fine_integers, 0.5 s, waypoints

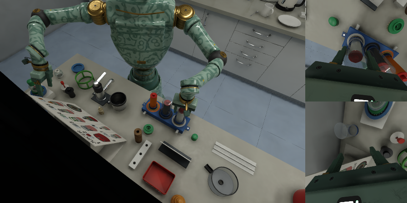R 484 -480 177, 32 -15 -93, -95 0 -33, 80. L 556 248 137, -1 0 -100, -27 -96 0, 57. Base. Camera 1021 100 898, -57 -1 -82, -5 100 3
48376,-48035,17721,-20736,21270,-5151,8016,55640,24804,13662,-31097,4358,88,5654,0,0,0

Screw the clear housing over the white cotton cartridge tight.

48186,-47965,17778,-20802,21165,-5227,8016,55181,24687,13694,-29919,10376,-87,4832,-2,13,5
